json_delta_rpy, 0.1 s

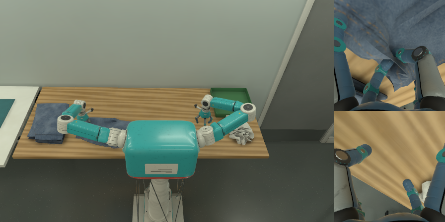R 356 -322 146, -1 0 -100, 0 -100 0, 70, tips 0 -42 123, 95 0 110, 0 42 123, -92 0 113. L 394 569 60, -1 1 -100, 0 -100 -1, 1, tips 0 14 122, 75 0 122, 0 0 118, -76 0 122. Base. Camera -1010 53 1643, 70 -5 -71, -3 -100 4

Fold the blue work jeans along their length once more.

{"right": {"grip": 0.56}, "left": {"position": {"x": -0.1, "y": -1.5, "z": 2.3}}}
